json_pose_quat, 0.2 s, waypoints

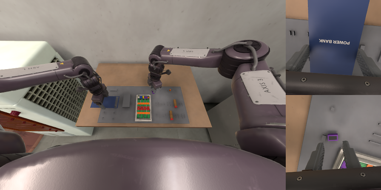R 527 -76 58, 0 0 -100, -92 -39 0, 34. L 423 250 68, 0 0 -100, 100 -2 0, 87. Base. Head 0 58. Camera 126 1 626, 53 0 -85, 0 -100 0
{"right": {"position": [0.527, -0.076, 0.058], "rotation": [0.001, 0.833, -0.553, 0.000], "gripper": 0.034}, "left": {"position": [0.423, 0.250, 0.068], "rotation": [0.002, -0.713, -0.701, 0.001], "gripper": 0.087}, "base": [0.000, 0.000, 0.000], "head": [-0.001, 1.012]}

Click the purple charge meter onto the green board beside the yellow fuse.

{"right": {"position": [0.530, -0.079, 0.046], "rotation": [0.001, 0.821, -0.571, 0.000]}, "left": {"position": [0.422, 0.251, 0.068], "rotation": [0.003, -0.713, -0.701, 0.001], "gripper": 0.084}}
